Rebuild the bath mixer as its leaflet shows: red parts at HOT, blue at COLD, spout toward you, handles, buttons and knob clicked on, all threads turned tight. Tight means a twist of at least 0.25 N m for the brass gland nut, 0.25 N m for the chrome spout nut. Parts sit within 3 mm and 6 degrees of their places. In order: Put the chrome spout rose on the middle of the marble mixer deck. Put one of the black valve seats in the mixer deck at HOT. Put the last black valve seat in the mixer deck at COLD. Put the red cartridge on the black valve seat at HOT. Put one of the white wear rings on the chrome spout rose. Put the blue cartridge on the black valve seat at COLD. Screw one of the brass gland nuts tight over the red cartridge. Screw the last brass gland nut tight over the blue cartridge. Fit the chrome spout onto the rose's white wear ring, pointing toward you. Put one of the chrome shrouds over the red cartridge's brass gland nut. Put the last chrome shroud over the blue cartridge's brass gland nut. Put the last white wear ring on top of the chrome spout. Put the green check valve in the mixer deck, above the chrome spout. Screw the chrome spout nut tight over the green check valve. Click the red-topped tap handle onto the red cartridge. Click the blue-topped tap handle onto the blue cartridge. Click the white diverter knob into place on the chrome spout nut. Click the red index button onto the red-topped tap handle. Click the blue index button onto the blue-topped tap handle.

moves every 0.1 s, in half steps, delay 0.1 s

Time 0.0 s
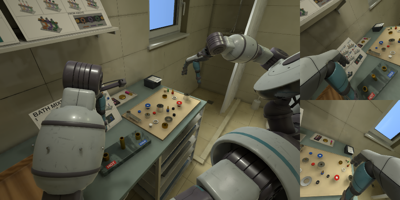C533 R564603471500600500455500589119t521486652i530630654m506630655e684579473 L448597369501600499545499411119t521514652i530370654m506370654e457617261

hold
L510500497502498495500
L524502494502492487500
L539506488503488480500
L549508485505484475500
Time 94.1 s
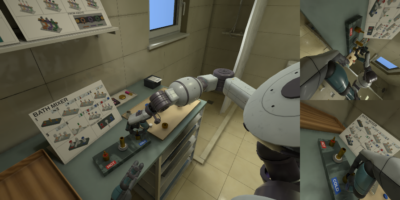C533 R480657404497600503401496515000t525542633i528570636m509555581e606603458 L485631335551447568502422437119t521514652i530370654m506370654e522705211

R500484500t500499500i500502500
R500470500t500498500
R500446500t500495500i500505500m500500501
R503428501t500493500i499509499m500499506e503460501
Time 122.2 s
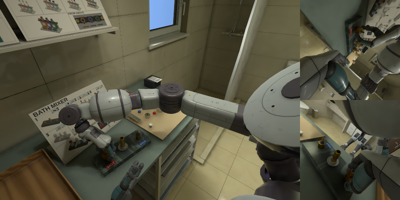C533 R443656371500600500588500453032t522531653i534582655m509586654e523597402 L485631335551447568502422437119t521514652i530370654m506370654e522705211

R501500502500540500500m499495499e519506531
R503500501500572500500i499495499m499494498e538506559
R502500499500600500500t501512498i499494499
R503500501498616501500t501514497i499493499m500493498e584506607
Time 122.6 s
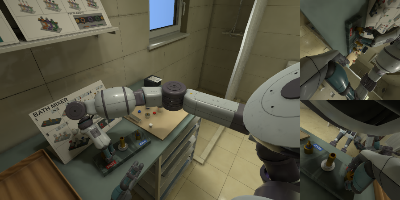C533 R443656371500600502558501418030t522532653i534582654m509585654e530599413 L485631335551447568502422437119t521514652i530370654m506370654e522705211

R503500501496620502500t501515496i499492498m500492497
R502500499497618504500e604486605
R502500499497614504500e595470588
R500500500497602504500
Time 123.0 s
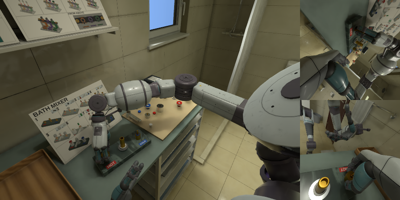C533 R444656370501600502480502402030t522533653i534581654m509585654e549595432 L485631335551447568503422437119t521514652i530370654m506370654e522705211

R500500500497590504500e566444546
R500500500497582504500
R498500501499574503500e536416512
R498500501499564503500e523408497
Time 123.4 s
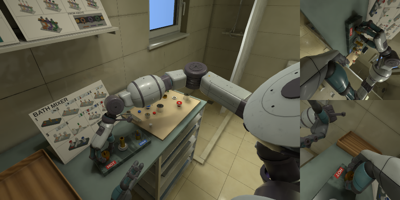C533 R444656370501600500428501430030t522533652i534581654m509585654e559582438 L485631335551447568502422437119t521514652i530370654m506370654e522705211

R498500501499558503500
R499500503501556502500
R499500503501556502500
R497500504503554501500e491424462
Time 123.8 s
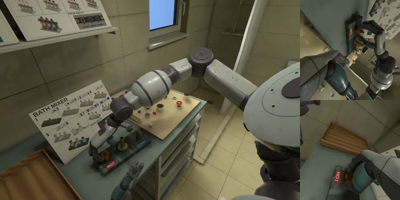C533 R444656369500600499407500464030t522533652i534581654m509585654e560562433 L485631335551447568502422437119t521514652i530370654m506370654e522705211

R497500504503554501500e492470481
R497502504503554501500e494512501
R497502504501556502500e490544512
R496502502500570500500e479556507
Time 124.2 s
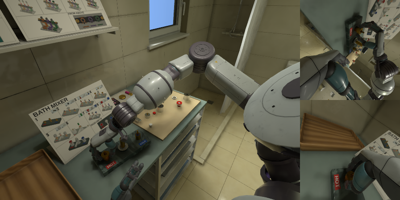C533 R443656369500600500400500501030t522533653i534581654m509585654e559562432 L485631335551447568502422437119t521514652i530370654m506370654e522705211

R496500502502586499500
R496500502502600499500
R496502502504610498500e422490426
R495502503504618498500e414490412
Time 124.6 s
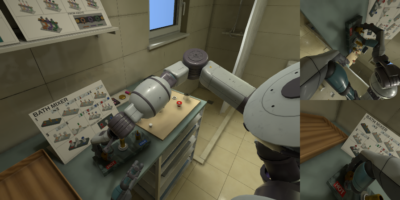C533 R443656370500600498423501564030t523532653i534581654m509584654e548566425 L485631335551447568502422437119t521514652i530370654m506370654e522705211

R496500502504620498500
R496500502504618498500
R497500504504612498500e428552430
R499500503503608496500
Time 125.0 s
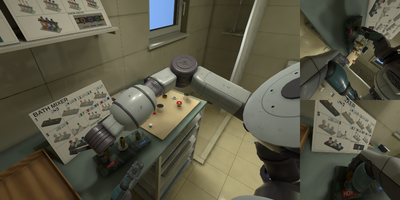C533 R442656370498600499495501600030t521532653i534580654m509584654e532571409 L485631335551447567502422437119t521514652i530370654m506370654e522705212

R499500503503612496500
R501500502503602496500
R500500500501562497500
R500500500499522498500
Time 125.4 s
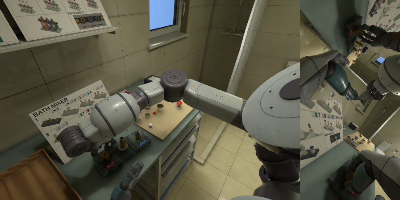C533 R442656371499600500557500582030t521532652i534580654m509584654e523582400 L485631335551447568502422437119t521514652i530370654m506370654e521705212

hold
Rt502514498i499496499m500494499
Rt501510498i499497499m500496499
R501498497500496500500t500502500i500499500m500499500
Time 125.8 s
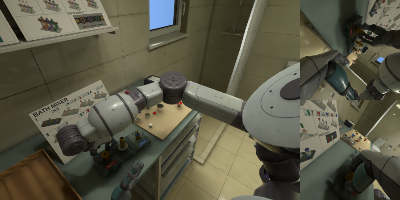C533 R442656371500600500558500582030t521532653i534580654m509585654e523582400 L485631335551447568502422437119t521514652i530370654m506370654e521705211

R502500499500492500500t500499500i500499500m500500499e500508504
R500500500500488500500i500500499e503514510
R500500500500478500500t500499499i500500499m500501499
R501502497500458500500i500501500m500501500
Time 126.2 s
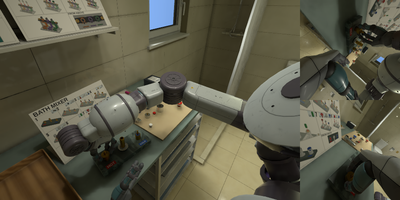C533 R442656371500600500550500587033t521530653i534581654m509586654e524584401 L485631335551447568502422437119t521514652i530370654m506370654e522705211

R501500497500434500500t499497499i500504500m500504500e525492539
R501500497500410500500t499496500i500505500m500505500
R502500499498392501500t499497500m500504500e556470570
R504500498498384501500i500503500m500501500e569476583
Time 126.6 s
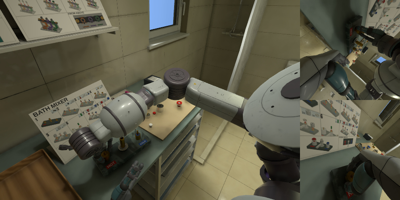C533 R442656370501600500493500600041t520526652i534586654m509591654e531580411 L485631335551447568502422437119t521514652i530370654m506370654e522705211

R504498498498382501500t501500501i500503501
R504500500498382501500i500503501m500499501
R504498503496384502500t501500501e591504590
R505500502496388502500
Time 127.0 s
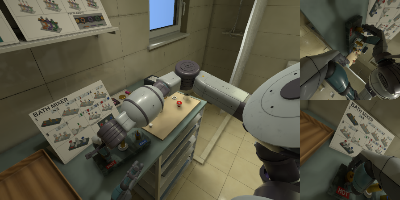C533 R442656370501600502422500562043t521526653i534589655m509590654e547579428 L485631335551447568503422437119t521514652i530370654m506370654e521705211

R504498500495396503500e581522570
R503500501494408501500
R502500504494418501500e547516536
R502502504496424500500
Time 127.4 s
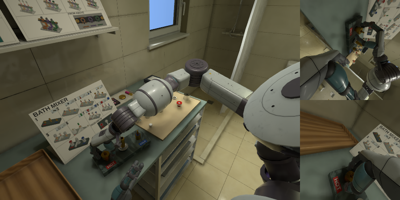C533 R443656370501600501400501500043t521526653i534589655m509590655e560582438 L485631335551447568503422437119t521514652i530370654m506370654e522705211

R501498502496428502500
R499498503496432500500
R499500503496436500500
R499500503496436500500e494542501
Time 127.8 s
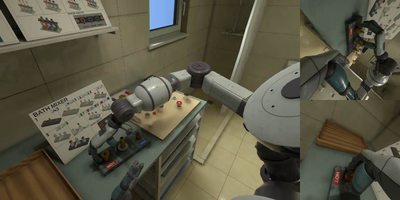C533 R444656370500600501412500453043t521526653i534589655m509590655e563589441 L485631335551447568502422437119t521514652i530370654m506370654e522705211

R501502502497432499500
R501500502497428499500e475554486
R500500500497424499500
R498500501499418498500
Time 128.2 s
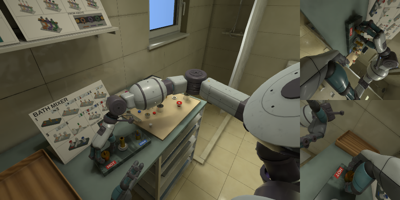C533 R444656371498600501451500413043t521526653i534589655m509590655e558599439 L485631335551447568502422437119t521514652i530370654m506370654e522705211

R498502501498408496500e430540445
R496500502500400496500
R496498502501390497500e403508412
R497500499501384497500
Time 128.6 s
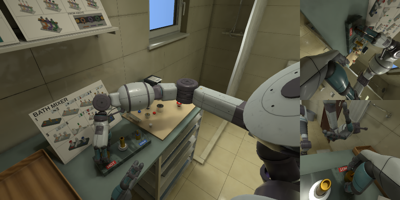C533 R444656371498600500512500401043t521526653i534589655m509590655e543606426 L485631335551447568502422437119t521514652i530370654m506370654e522705211

R497500499501382497500e403486391
R496500497503388496500
R496498497504398498500e431472405
R496498497504410498500e449450421
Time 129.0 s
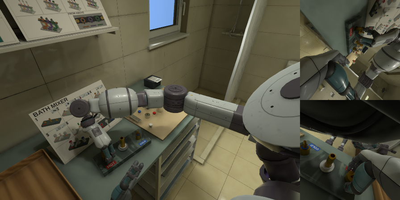C533 R443656371498600498578500438043t521526653i534589655m509590655e526603407 L485631335551447567502422437119t521514652i530370654m506370654e522705212

R497498499505440497500e469450446
hold
R501500502
hold
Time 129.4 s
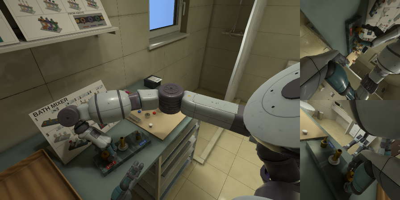C533 R443656371500600500592500461043t521526653i534589655m509590655e522597401 L485631335551447568502422437119t521514652i530370654m506370654e522705211

R500500500
R499500498500500500500
Rt500504500i500496500m500497500
R501500502500502500500t500505500i500494500m500495500
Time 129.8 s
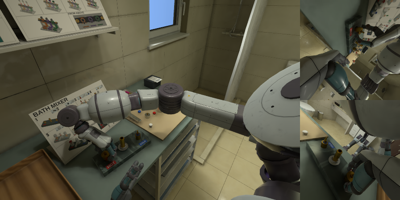C533 R443656371500600500592500461042t521527653i534589655m509589655e522597401 L485631335551447568502422437119t521514652i530370654m506370654e522705211

R501500502500506500500t500505500i500494500m500495500
R501500502500506500500t500505500i500494500m500495500
R500500500500506500500t500504500i500494500m500500499
R500500500500506500500t500499500i500494500
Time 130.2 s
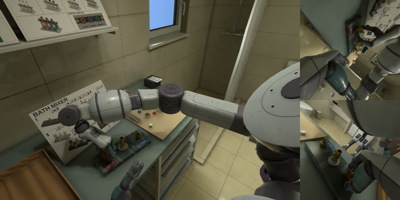C533 R443656371500600500590500457032t521531654i534582655m509586655e523597402 L485631335551447568502422437119t521514652i530370654m506370654e522705211

R500500500500506500500t500503499i500498499m500497499
R500500500500508500500t501509498i499496499m500493499
R500500500500514500500t502516496i499494497m500491498
R501500502500526500500t502513497i499495498m500493498e509500518
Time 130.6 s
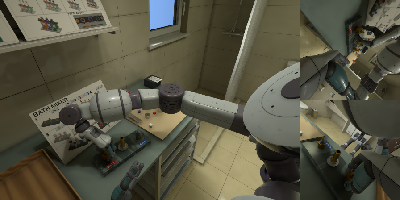C533 R443656371500600500587500451031t521532653i534580655m509585655e523598403 L485631335551447568502422437119t521514652i530370654m506370654e522705211

R501500502500550500500
R503500501500584500500i499495499e549508571
R503500501498610501500t501514497i498493499m500492498e574508601
R503500501498620501500t501516496i498492498
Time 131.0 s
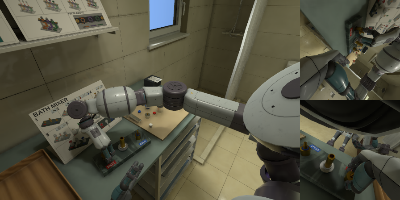C533 R443656371500600502551501414030t522533653i534581655m509585654e532599415 L485631335551447568502422437119t521514652i530370654m506370654e522705211

R503500501498620501500m499491497e602496609
R502500499497616504500
R500500500497610504500e596464582
R500500500497598504500
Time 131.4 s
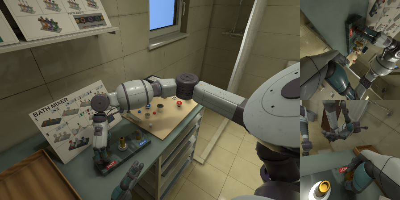C533 R444656370501600502473502404030t522533653i534581654m508585654e551595433 L485631335551447568503422437119t521514652i530370654m506370654e522705211

R498500501497588504500e563436541
R498500501497578504500
R498500501499568503500e532410508
R498500501499562503500
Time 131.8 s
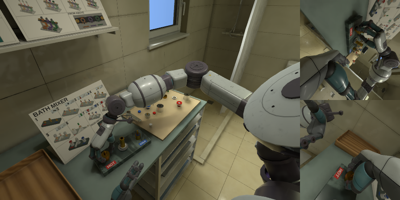C533 R444656370501600500426501433030t522533653i534581654m508585654e560580438 L485631335551447568502422437119t521514652i530370654m506370654e522705211

R498500501501558502500
R499500503501556502500e499396464
R499502503501554502500
R499502503501554502500e490444469
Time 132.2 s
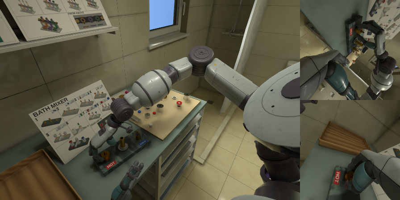C533 R444656369500600499406500467030t522533653i534581654m508585654e560560432 L485631335551447567502422437119t521514652i530370654m506370654e522705212

R498502501503554501500e492498493
R497502504502554499500e491536509
R497502504502562499500e484560513
R496502502502578499500e472550499
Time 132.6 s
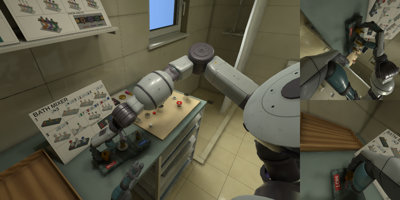C533 R443656369501600499400501506030t522533653i534581654m508585654e558565432 L485631335551447568502422437119t521514652i530370654m506370654e522705211

R496502502503592501500t499516496m500492498
R496502502503604501500e431494439
R496500502504614498500e417484417
R495500503504620498500
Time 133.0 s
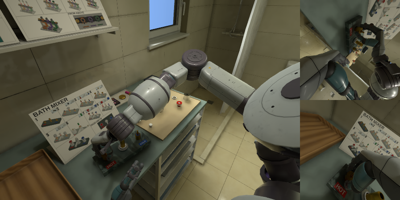C533 R442656369499600498429501570030t522532653i534581654m509585654e546566423 L485631335551447567502422437119t521514652i530370654m506370654e522705212

R496502502504620498500e412506404
R497500504504614498500
R499500503503608496500e430560433
R499500503503610496500
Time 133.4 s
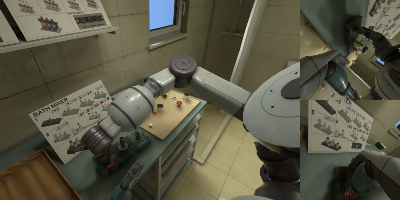C533 R442656370499600499511501599030t521532653i534580654m509585654e531572408 L485631335551447567502422437119t521514652i530370654m506370654e522705212

R500502504503614496500
R501500502503588496500
R502500499501544497500
hold
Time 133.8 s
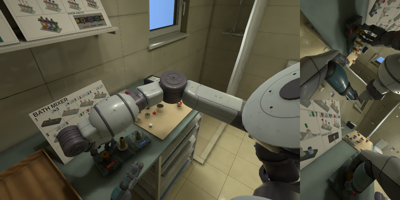C533 R442656371500600500558500581030t520532653i534580654m509585655e523583400 L485631335551447568502422437119t521514652i530370654m506370654e521705212

Rt501514497i499495499m500493498
R502500499t501515497i499494499
Rt501507498i500497499m500497499
R502500499500494500500t500499500i500499500m500499500
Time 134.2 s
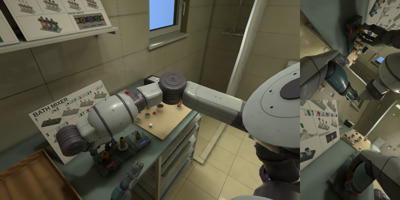C533 R442656371500600500558500582030t520532653i534580655m509585655e523583400 L485631335551447568502422437119t521514652i530370654m506370654e521705211

R502500499500490500500i500501500m500501500e502512508
R501500497499486498500e507516512
R501502497499470498500t499500500i500501500m500501500
R501502497498448501500t500499500i500502500m500502500
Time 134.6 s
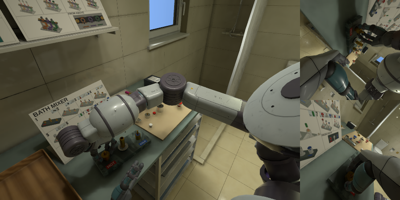C533 R442656371501600500548500588034t520530653i534582655m509586655e524584402 L485631335551447568502422437119t521514652i530370654m506370654e522705211

R501500497498422501500t500495500i499506500m500506500e533486548
R501498497498402501500i499509499m500506499
R501500497498388501500t501497500m500503500e559468573
R504500498499382503500i500503500m500499500e574482587
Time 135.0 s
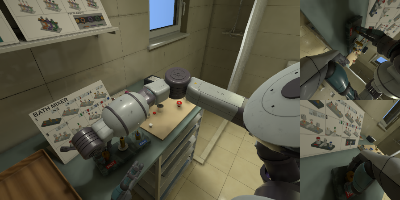C533 R442657370501600500485500599045t520526653i533590654m509592654e533580413 L485631335551447568502422437119t521514652i530370654m506370654e522705211

R504498498499382503500
R505500502496382502500e588506591
R504500503496386502500
R505500502496392502500e583514574
